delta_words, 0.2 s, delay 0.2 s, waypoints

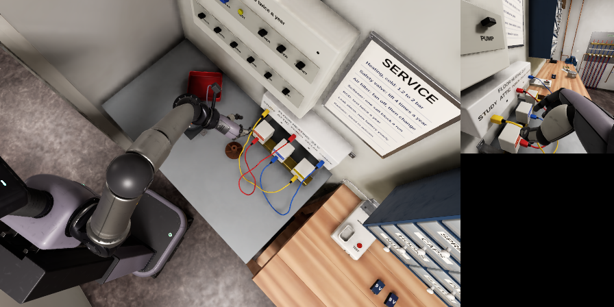R 52 887 348, 56 71 43, 61 0 -79, 22, tips 12 15 105, 13 62 105, 6 37 62, -8 34 55. Base. Camera 1154, 1 96 27, 100 -1 0

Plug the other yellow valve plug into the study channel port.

R right 45 down 35 away 35 tipaway 8 ccw 6 tipright 9 close 8t500507499i500493499m500500500r500500499 B500500500
